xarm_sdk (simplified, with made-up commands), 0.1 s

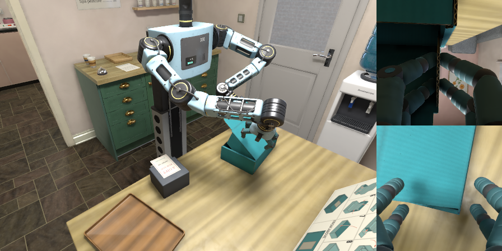R 546 -108 171, -33 45 -83, 94 26 -23, 80, tips 18 -48 131, 19 48 131, -19 48 131, -19 -48 131. L 433 93 122, 90 6 -43, -8 100 -2, 0, tips 18 5 130, 19 -7 130, -19 -8 130, -19 5 130. Base. Camera 812 -763 663, -58 60 -55, 72 70 -1
right.set_servo_cartesian([546.4, -107.7, 170.9, -164.3, -30.5, 97.3])
right.set_gripper_position(608)
right.move_thumb(18.4, -48.0, 131.0)
right.move_index(18.6, 48.0, 131.0)
right.move_middle(-18.6, 47.7, 130.8)
right.move_ring(-18.6, -47.8, 131.2)
left.set_servo_cartesian([432.7, 93.4, 121.7, -176.7, 64.7, -172.7])
left.set_gripper_position(0)
left.move_thumb(18.2, 5.2, 130.3)
left.move_index(18.6, -7.3, 130.4)
left.move_middle(-18.6, -7.7, 130.4)
left.move_ring(-18.6, 4.8, 130.5)
base.move(0.0, 0.0, 0.0)

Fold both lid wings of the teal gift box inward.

right.set_servo_cartesian([558.4, -73.6, 156.1, -150.1, -34.4, 72.6])
right.move_thumb(18.4, -48.0, 130.7)
right.move_index(18.6, 48.4, 130.9)
right.move_middle(-18.6, 48.0, 130.7)
right.move_ring(-18.6, -48.1, 130.5)
left.set_servo_cartesian([433.1, 93.7, 121.2, -176.4, 64.6, -172.4])
left.move_thumb(18.3, -14.9, 118.2)
left.move_index(18.6, 22.4, 110.1)
left.move_middle(-18.6, 24.3, 106.6)
left.move_ring(-18.6, -25.1, 109.5)
base.move(0.0, -0.1, 0.0)
